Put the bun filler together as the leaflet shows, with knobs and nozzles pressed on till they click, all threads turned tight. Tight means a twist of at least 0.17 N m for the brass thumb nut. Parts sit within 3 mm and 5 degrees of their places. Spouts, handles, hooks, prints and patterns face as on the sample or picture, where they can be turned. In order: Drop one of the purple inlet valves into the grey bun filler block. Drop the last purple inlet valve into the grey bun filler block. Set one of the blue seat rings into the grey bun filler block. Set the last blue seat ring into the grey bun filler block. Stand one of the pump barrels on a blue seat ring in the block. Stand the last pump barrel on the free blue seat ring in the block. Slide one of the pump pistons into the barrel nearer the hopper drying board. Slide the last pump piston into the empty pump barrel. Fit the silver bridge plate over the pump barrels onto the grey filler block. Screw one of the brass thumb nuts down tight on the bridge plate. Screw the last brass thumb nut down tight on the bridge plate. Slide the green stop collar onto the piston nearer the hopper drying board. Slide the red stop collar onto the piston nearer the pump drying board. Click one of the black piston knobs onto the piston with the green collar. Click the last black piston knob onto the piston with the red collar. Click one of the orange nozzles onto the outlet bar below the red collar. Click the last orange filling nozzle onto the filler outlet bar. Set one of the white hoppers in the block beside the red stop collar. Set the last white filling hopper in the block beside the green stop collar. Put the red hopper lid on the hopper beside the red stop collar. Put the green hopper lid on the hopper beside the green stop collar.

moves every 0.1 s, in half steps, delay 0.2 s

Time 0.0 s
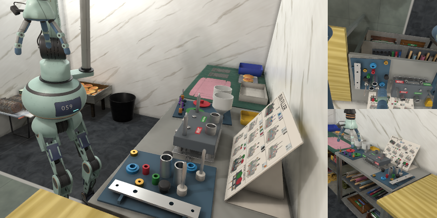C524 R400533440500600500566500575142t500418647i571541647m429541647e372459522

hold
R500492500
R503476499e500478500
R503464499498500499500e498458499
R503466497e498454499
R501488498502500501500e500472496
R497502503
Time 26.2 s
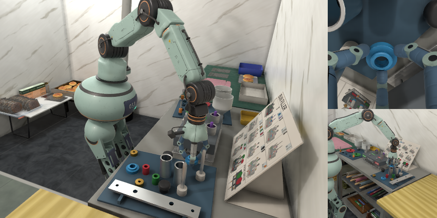C524 R531614414500600500513500599040t500471646i523513646m475514646e491496471

R504396534502516501500
R506396536502518501500
R507402543502518501500
R509420563502518501500
R510446583502518501500
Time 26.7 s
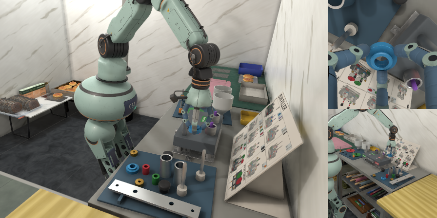C524 R533585424500600499527501596040t500471646i523513646m475514646e485478484

R514486595500516500500
R515518602500516500500
R514536599502518501500
R513542597502518501500
R514544599502518501500
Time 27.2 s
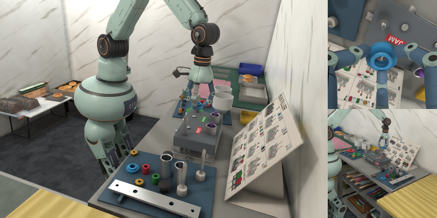C524 R536579448500600499542501591040t500471646i523514646m475514646e483468498

R513544597502516501500
R513544597502514501500
R513542590501510498500i487491494m512493495
R509534574501506498500
R506524551
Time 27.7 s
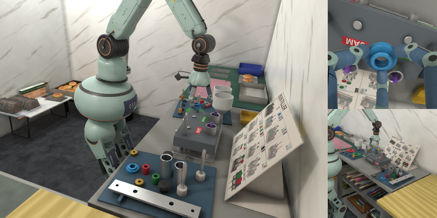C524 R540591475499600500556501583040t500471646i523514646m475514646e488468507

R504512525
hold
hold
hold
R502514501
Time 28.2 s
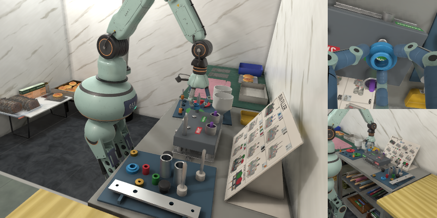C524 R541596484500600500557500582040t500471646i523513646m475513646e490468510

R501532503
R501542503499500502500
R499542502
R500532500
R500522500
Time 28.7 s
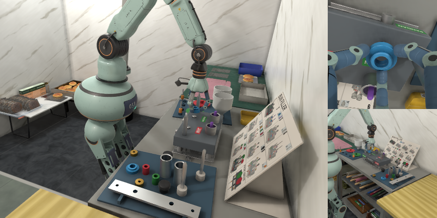C524 R541604484499600500557501582040t500471646i523513646m475513646e495472508

R500518500
R500516500
hold
R500502500
hold
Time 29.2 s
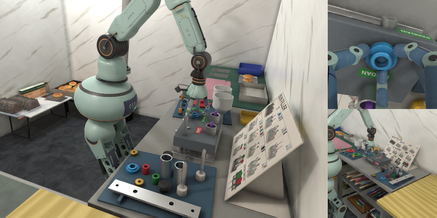C524 R541609484499600500557501582040t500471646i523513646m475513646e497475507

hold
R500500500t500508498i490493496m509495497
R500498500t500503499i497498499m503498499
R500496500t500499500i501501500m499501500
R500492500t500497500i503502500m497502500
R500480500t500495500i504502500m496502500
R499466497t500493500i508505500m494504500
R487450484t500496500i506504500
